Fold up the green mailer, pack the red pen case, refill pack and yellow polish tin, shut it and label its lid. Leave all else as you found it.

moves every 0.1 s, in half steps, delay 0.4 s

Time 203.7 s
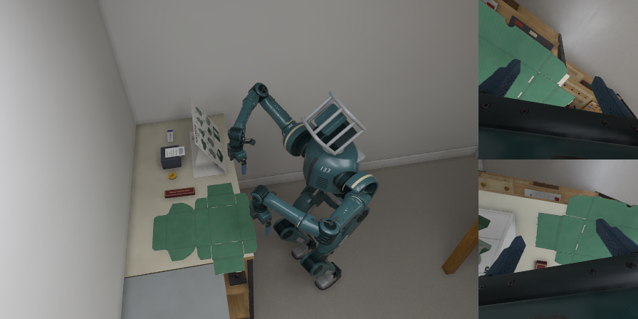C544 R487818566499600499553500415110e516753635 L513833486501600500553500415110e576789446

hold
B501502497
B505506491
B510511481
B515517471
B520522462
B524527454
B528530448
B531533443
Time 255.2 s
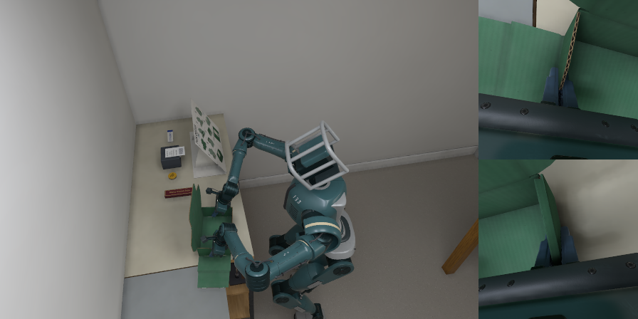C544 R453860522454589500501501600010e499792592 L455864465460592499498500600003e507789401

R494506498 L504504496500504504500
R496506498500500502500 L502492494500502502507
L502460494500502498500
L498424498500502494500
L500406500500500490500e512452500
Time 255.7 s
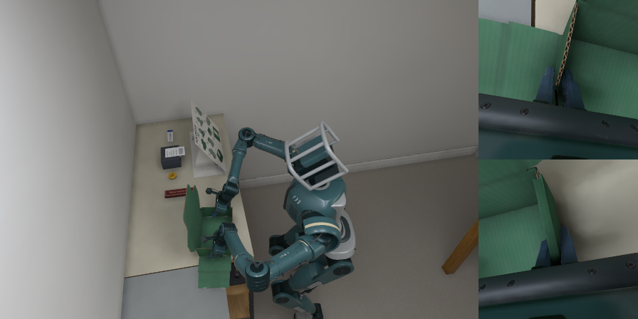C544 R453860522455589500501500600009e499791591 L456863465461592500500500600019e507789401

L500410492500500486494e512456502
L504446454500500482500e526480476
L510488410500500478487e542504450
L511510384500500478500
L511514382500500478493
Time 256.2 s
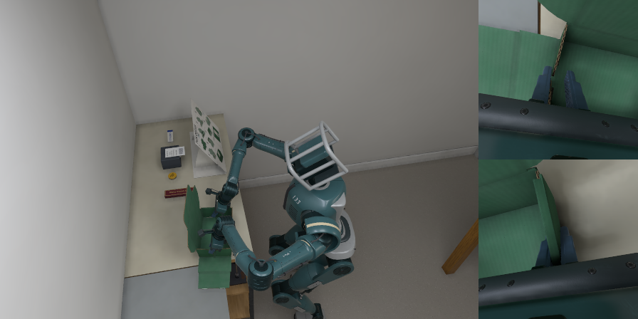C544 R453860522455589500500500600009e499791591 L456850465465594500501500600022e509783399

L509524384498500476500
L509538390498500476500
L505560404500500478500
L502574422500500482500
L500554454498500488500
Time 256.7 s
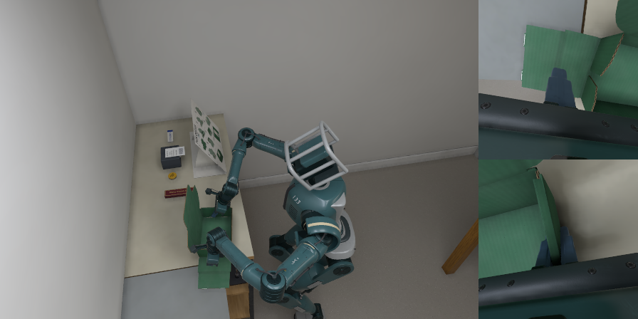C544 R453860522455589500501500600009e499791591 L459845440485599501501499600000e519783388

hold
R498506504 L498502500
hold
L500504500
L502522498500496500500
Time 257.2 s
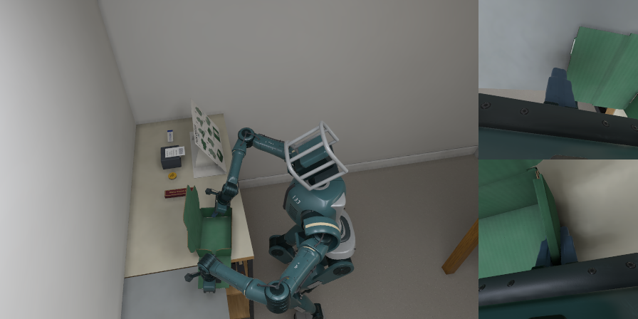C544 R453860522455589500501500600009e499791591 L460858421500600500501500600000e524790383

L506542494
L506544496500496500500
L502530500e496506502
L500514510e496494504
L498506518e490496508
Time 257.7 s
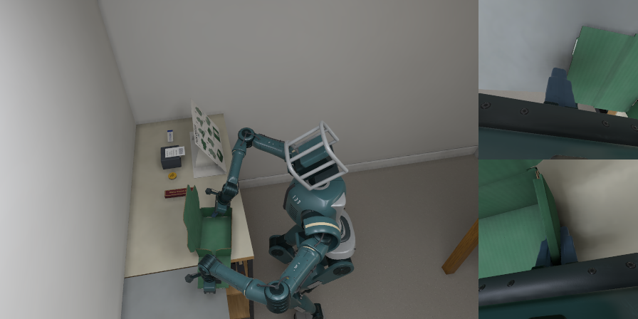C544 R453860522455589500501500600009e499791591 L460859421500600500500500600000e524791383

L498506526
L500504528504502500500
L500490522516502500500
L500476516528500500500
L500470516540500500500
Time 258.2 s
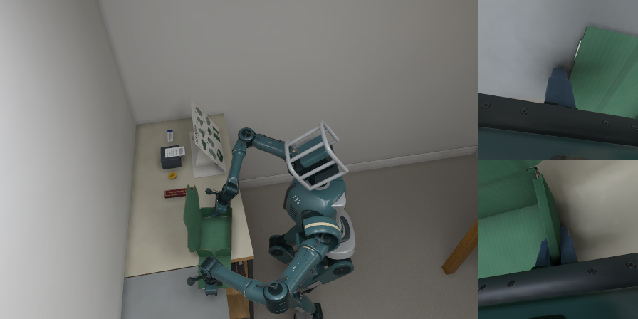C544 R453860522454589500501500600009e499791591 L461865421500600499498501600000e523792383

L500474518546500502500
L498480520548500504500
L498480522548500506500
L496484526548498506500
L494482530548498508510
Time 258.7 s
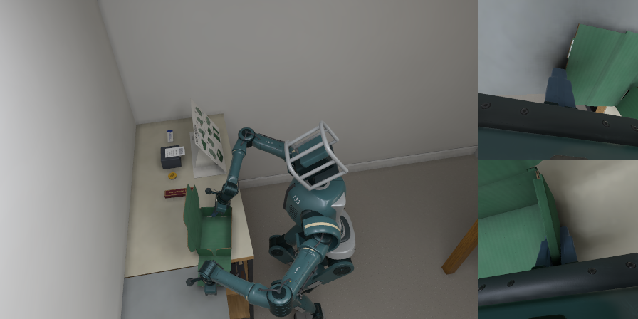C544 R453860522455589500500500600009e499791592 L461861425500598519498481598000e526793381

L492472542546494512507
L490462548540490516515
L492464544528490514500
L492476536514492508525
L494484532508494506500
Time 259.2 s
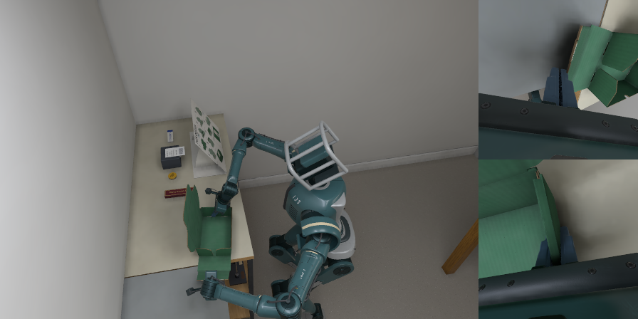C544 R453860522455589500501500600009e499791591 L460856430494582556499443582006e533799376

L494490534504496506521
L494492528502494506500
L494492526500494506518
L494492528500494508500e500488502
L492494530498494508518e496488502
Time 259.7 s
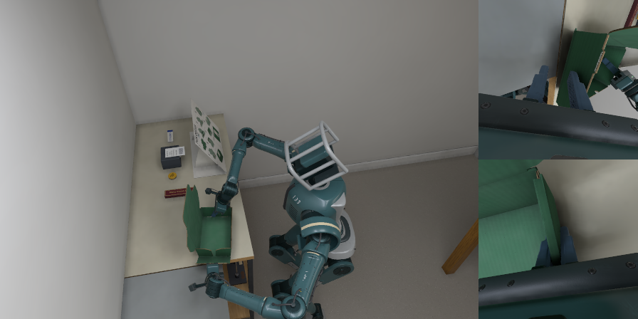C544 R453860522455589500501500600009e499791591 L458849440482570569499429571035e537801374

L492496536498492508500
L492498544498492508500
L492500560498492506497
L492504576498494506486
L494506584498494506500
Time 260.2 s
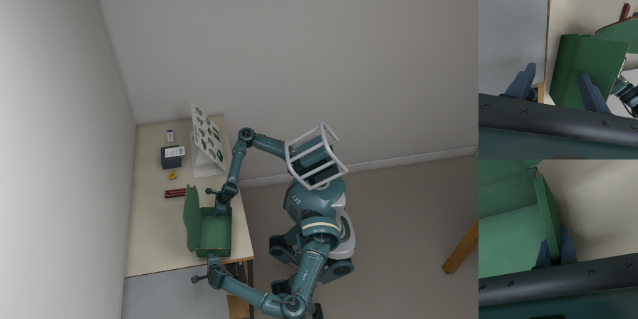C544 R453860522455589500501500600009e499791591 L457847447474569568500430571071e537799374

L496510578492496504496
L498516556476498502500
L498528528456500500496e444446548
L498530506446498498500
L500532502446500498486
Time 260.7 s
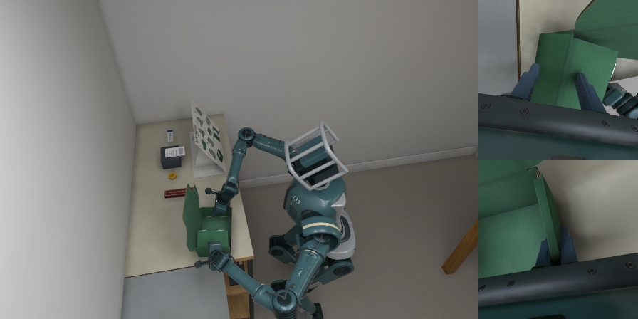C544 R453860522455589500502501600009e499791591 L455847464466568564499431572057e530797378

L500542494448500498500
L500552490448500498490
L502562490444498498492
L504570486444498500490
L498534488464500504465
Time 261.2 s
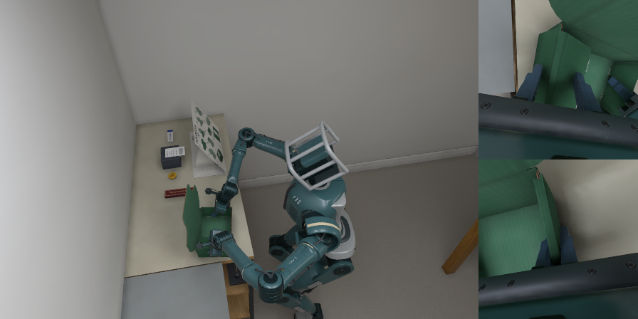C544 R453860522455589501502500600009e499791591 L455850469464587534499463593045e518785389

L502502484482500502500
L502492484
L500488488496500498500
L500492492
hold
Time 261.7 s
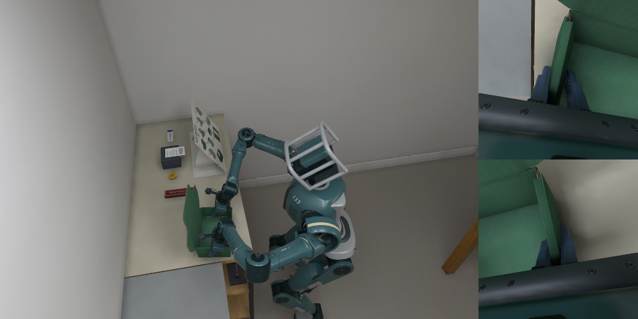C544 R453860522455589500501500600009e499791591 L455859465462593499499501600020e507779404

L500498496
hold
hold
hold
R498506504504500502510 L500510498500498502508e498498504
R498504502504498504517 L500522500500498508500e496502502
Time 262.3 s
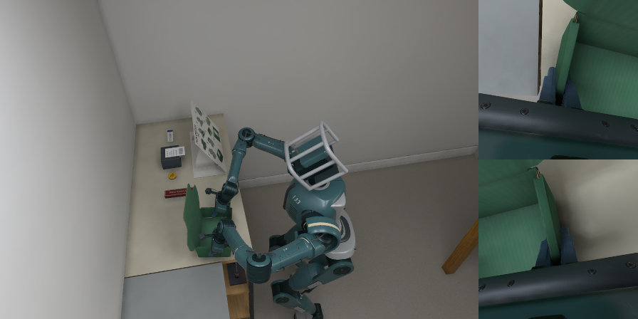C544 R453860521455589498501502600009e499792592 L455857463462592497499503600009e508778403

R498502502 L498528500500500512500e496510500
R498502502504498502514 L498530502500500512508e496512498
R498486502502498496500 L500540500500500510508
R498468504502500488500 L502538500502500510500
R496470504 L502538500
hold
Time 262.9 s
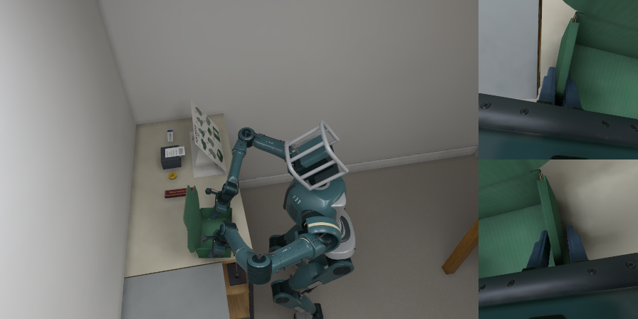C544 R453859521454589499499501600030e499791591 L455860463457590499499501600010e508779402

hold
hold
hold
hold
hold
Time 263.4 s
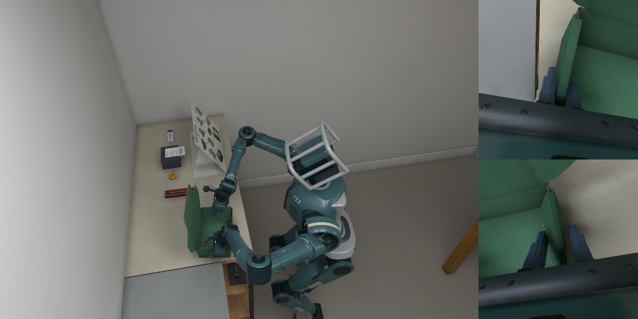C544 R453854521459591499499500600034e499789591 L455861464455589500500500600010e508780402

hold
hold
hold
hold
hold
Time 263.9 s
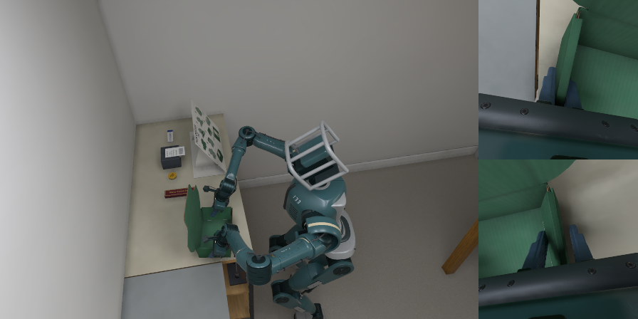C544 R453854521459591499499500600034e499789591 L455862464455589500500500600010e508780402

R498502500
hold
hold
hold
hold
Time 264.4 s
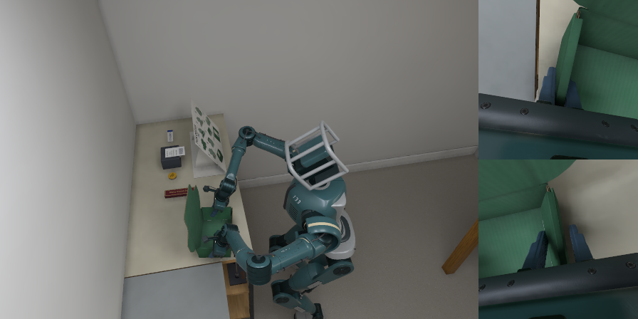C544 R453854521459591499499500600034e499789591 L455862464455589500500500600010e508780402

hold
hold
hold
hold
hold
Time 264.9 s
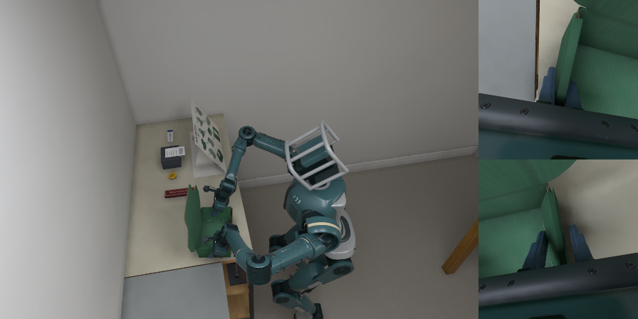C544 R453854521459591499499500600034e499789591 L455862464455589500500500600010e508780402

hold
R498522492500500494500 L500520498500498506490
R498538486500500492466 L500508500500500502500
R500532492502500494500 L498506500
R500506504504500498500
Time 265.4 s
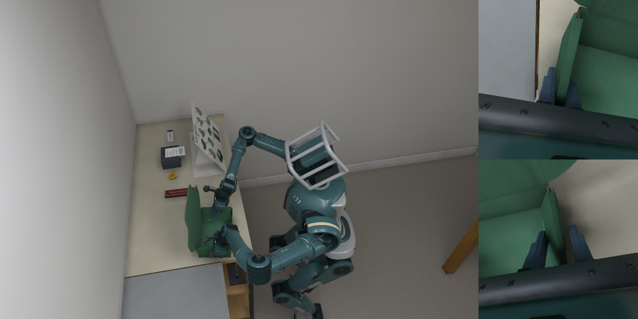C544 R453854521459591499499500600034e499789591 L455862464455589500500500600010e508780402

R500496508504498500500
R500494504504498500500
R502496500
hold
hold
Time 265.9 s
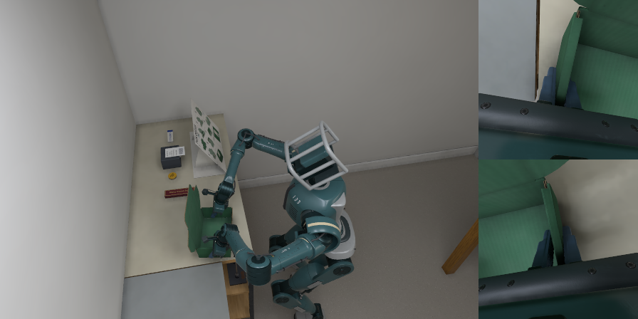C544 R453859521462593501500498600012e498791589 L455862464456590500500500600009e508780402

hold
R500510498502498506506
R500520498502498512500
R500528498502498514500
R502532498504498512506
